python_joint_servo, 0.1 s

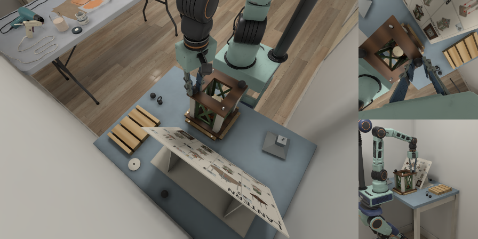R joints -24 -3 -25 115 -2 68 110, 382 -13 219, 0 0 -100, 94 -35 0, 26. Torso joints 284. Base. Camera 692 203 698, -33 -33 -88, -63 78 -6
arm.servo_j([-0.417, -0.059, -0.435, 2.013, -0.029, 1.180, 1.920])
arm.gripper.move(0.026)
torso.move(0.284)
base.move(0.000, 0.000, 0.000)

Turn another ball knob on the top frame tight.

arm.servo_j([-0.410, -0.059, -0.429, 2.013, -0.028, 1.181, 2.024])
arm.gripper.move(0.000)
